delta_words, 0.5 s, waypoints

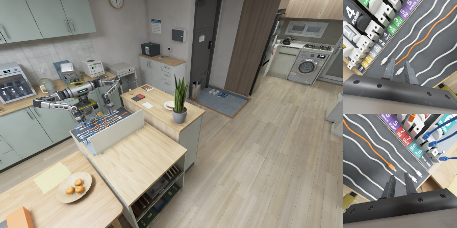R -930 1052 1221, 23 96 -17, 24 -22 -95, 25. L -717 1052 1441, 18 96 -23, -95 23 22, 25. Base. Camera 1151, 0 60 80, 100 0 0

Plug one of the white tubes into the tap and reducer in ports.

R left 89 down 20 away 29 tipnear 7 ccw 15 tipleft 28 L down 18 away 119 tipaway 29 cw 15 tipright 7 B500500500
